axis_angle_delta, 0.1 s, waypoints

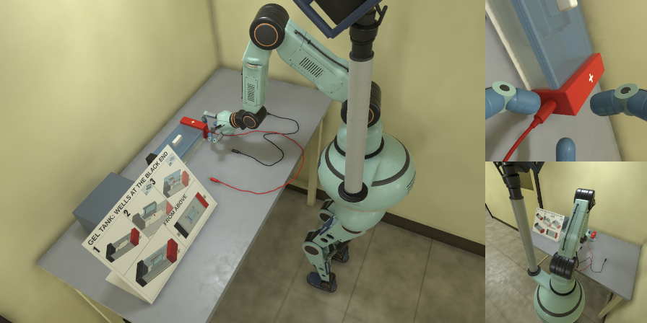R 549 97 81, 86 3 -51, 36 -75 56, 47, tips 0 -32 133, 27 15 132, -28 16 133. Base. Camera -200 946 1078, 39 -55 -74, -86 -49 -9

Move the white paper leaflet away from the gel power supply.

position: 1.7 8.1 5.6; rotation: -0.41 0.50 0.76 21.4; gripper: 4.7; thumb: 0.0 0.0 -0.1; index: 0.0 0.0 0.0; middle: 0.0 0.0 0.0
base: 0.0 0.0 0.0
